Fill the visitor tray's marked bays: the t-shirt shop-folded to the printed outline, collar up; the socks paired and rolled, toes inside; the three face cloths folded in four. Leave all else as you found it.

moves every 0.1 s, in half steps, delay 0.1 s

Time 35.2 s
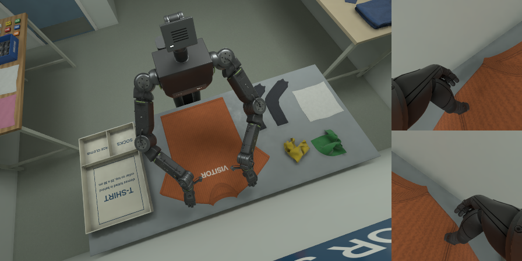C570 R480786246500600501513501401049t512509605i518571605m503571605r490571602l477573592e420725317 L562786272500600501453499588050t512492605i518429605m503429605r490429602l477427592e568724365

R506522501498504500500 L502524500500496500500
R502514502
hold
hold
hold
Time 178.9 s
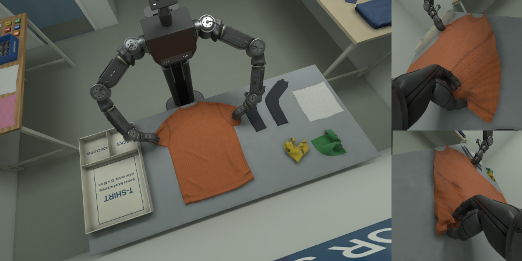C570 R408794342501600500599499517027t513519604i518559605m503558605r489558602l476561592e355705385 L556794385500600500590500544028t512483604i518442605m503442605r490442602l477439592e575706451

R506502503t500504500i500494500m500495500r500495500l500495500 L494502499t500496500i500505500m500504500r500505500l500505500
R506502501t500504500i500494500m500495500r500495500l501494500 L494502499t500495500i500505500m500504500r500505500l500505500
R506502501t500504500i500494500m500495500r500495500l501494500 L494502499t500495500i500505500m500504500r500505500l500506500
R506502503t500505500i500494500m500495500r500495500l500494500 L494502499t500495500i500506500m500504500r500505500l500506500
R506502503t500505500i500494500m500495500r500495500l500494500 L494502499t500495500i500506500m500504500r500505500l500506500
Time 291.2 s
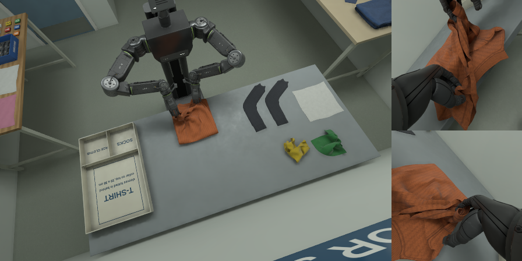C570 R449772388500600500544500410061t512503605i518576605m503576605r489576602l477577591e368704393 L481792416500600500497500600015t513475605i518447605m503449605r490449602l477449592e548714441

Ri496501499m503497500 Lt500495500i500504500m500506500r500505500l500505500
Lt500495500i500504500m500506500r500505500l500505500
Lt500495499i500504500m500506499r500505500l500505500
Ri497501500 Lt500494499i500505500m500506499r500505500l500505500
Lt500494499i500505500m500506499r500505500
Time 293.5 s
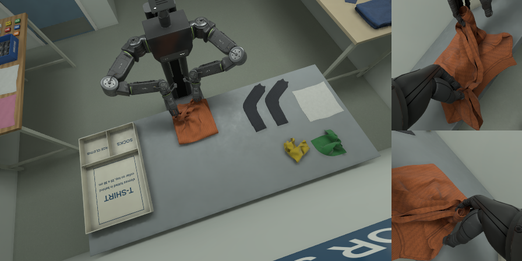C570 R449772388500600500544500410060t512503605i518576606m503576605r489576602l477577591e368704394 L483785414500600500495500600000t513469605i518457606m503458607r489461603l477460592e551709442

R500486500496500498500 L518448478496496498500
R500480498 L520448478494496499500
R502476496496500496500 L522450478494496499500
R501470494496500498500 L524452478494496501500
R501466492494500499500 L524452476496496500500
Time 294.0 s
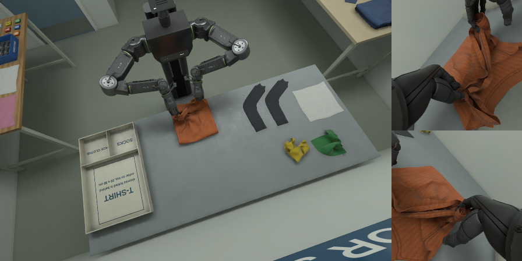C570 R449768387501600498544498410060t512503605i518576605m503576605r489576602l477577591e367702394 L487774409501600497492503600000t513469605i518457606m503458607r489461603l477460592e554700446

R501462490494500499500 L526452473494496499500
R503458488494500497500e494476505 L526452473494496499500e512466521
R503458486496500496500e492472505 L524452474494496499500
R505456485496500496500m503498501 L524452474494496499500
R504458483496500498500 L523454472494496499500
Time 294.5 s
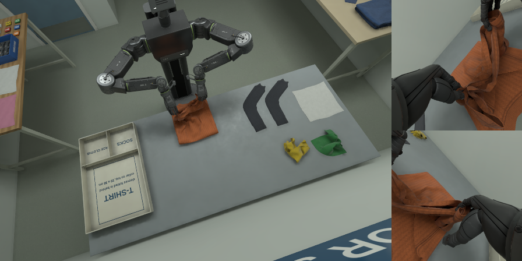C570 R449760384503600494544494410060t512503605i518576605m503576605r489576602l477577591e365698395 L493763403501600493489507599000t513469605i518457606m503458607r489461603l477460592e557693451

R504458483494500499500 L523456470494496499500
R504460482494500499500 L523456468
R504460482494500497500 L521458468494498501500
R504462480i497502500 L519458468494498501500
R506462477496500496500m503499500 L519458466494498499500
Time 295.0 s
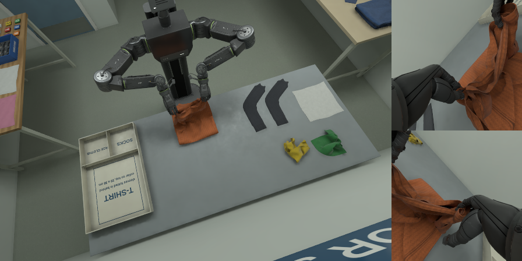C570 R450752380504599490543489411060t512503605i518575605m503576606r489576602l477577591e364694396 L498754395502599490487511599000t513469605i518457606m503458607r489461603l477460592e559688455

R506460475496500496500 L521458464494498499500e499478508
R507462473494500499500 L521458464494498499500
R507462469494500499500 L521460464494498499500
R509462467494500499500i497501500 L520460462494498499500
R509462465496500496500 L518462462
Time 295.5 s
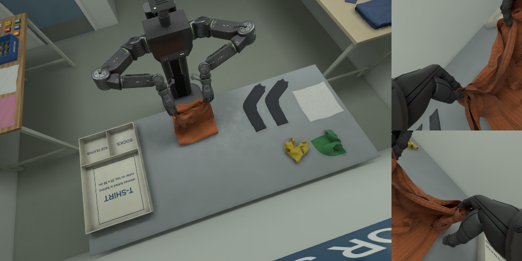C570 R452744375506599487543486411061t512503605i518576606m503576606r489576602l477577591e364691397 L502746388503599486486515598000t513469605i518457606m503458607r489461603l477460592e559684457

R510460463496500496500m503498499e506482501 L518462460494498499500
R510460461496500496500e508480501 L518462460494498499500
R510462461494500499500i497500499 L518464460494498499500
R508464463494500499500 L516466462494498501500
R509468467 L515470464
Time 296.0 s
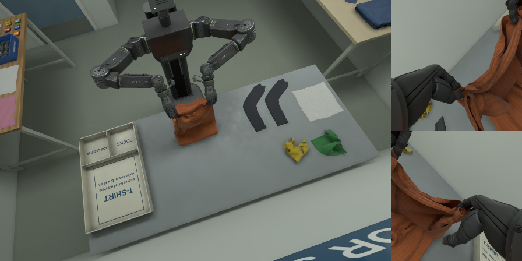C570 R454735365508598484543482411061t512503605i518576606m503576605r489576602l477577591e365687397 L507737378504598482484519597000t513469605i518457606m503458607r489461603l477460592e558682457

R507472473496500498500m503498500 L511476471496498500500e491490493
R504480480 L508482479
R501488490 L503490490498500498500
hold
L500498502
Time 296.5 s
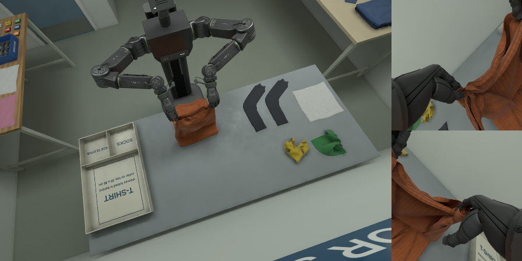C570 R456730359509598482543480412060t512503605i518575605m503575605r489576602l477577591e366685397 L509732371504598480483521596000t513469605i518457606m503458607r489461603l477460592e557680456

R500498502
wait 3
Ri497501500
hold
R496502504502502500500m504499500 L500502504502498500500
R488510505504504502500 L505510508504496502500
R480520506508506503500 L509520511508494501500
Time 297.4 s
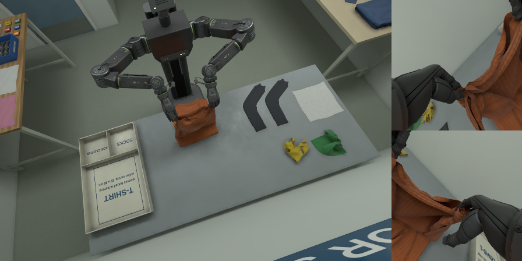C570 R456730359509598482542480412060t512503605i518576605m503576605r489576602l477577591e366685397 L510732371504598480483520596000t513469605i518457606m503458607r489461603l477460592e557680456

R477526508508508503500i497501500 L513526513510492503500
R479524508508508503500 L513524511510492501500
Rm503498500
Ri497501500
R498500502
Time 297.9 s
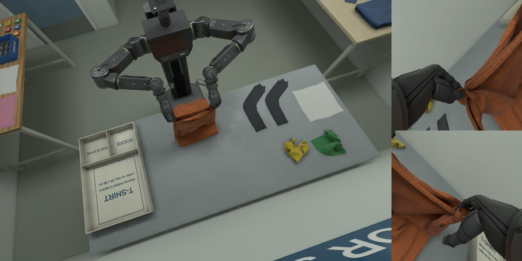C570 R452735360506599487539486409060t512503605i518576606m504576605r489576602l477577591e364687397 L512737373504599486478514597000t513469605i518457606m503458607r489461603l477460592e557681456

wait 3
Ri497501499
hold
hold
B503500500
B510500500
Rm502498500 B519500500
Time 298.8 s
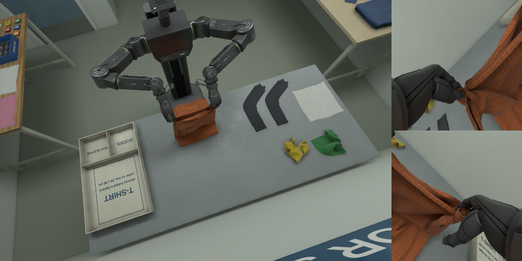C570 R452734360506599487538486409060t512503605i518575605m504576605r489576602l477577591e364687397 L512737373504599486478515597000t513469605i518457606m503458607r489461603l477460592e557681455

B528500501
Ri496502500 B535500501
B541500501
B546500501
B551500501
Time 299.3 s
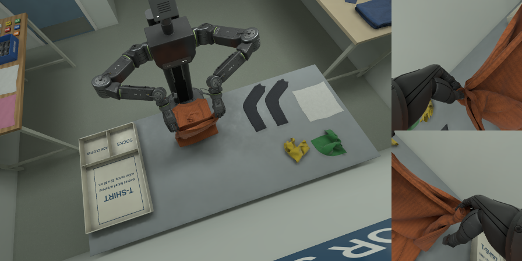C570 R457735345506599487539486409060t512503605i518576606m503576605r489576602l477577591e370687382 L517737358504599486478514597000t513469605i518457606m503458607r489461603l477460592e562681441

Rm503498499 B554500501
L500500502 B555500501
Ri497501499 B555500501
B553500501
B551500501
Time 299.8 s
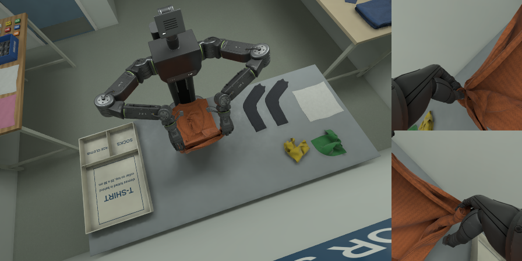C570 R467735315506599487539486409060t512503605i517576605m503576605r489576602l477577591e379687355 L527737329504599486478514596000t513469605i518457606m503458607r489461603l477460592e571681414

B547500501
B541500500
B534500500
Ri497502500 B527500501
Rm503499501 B520500501
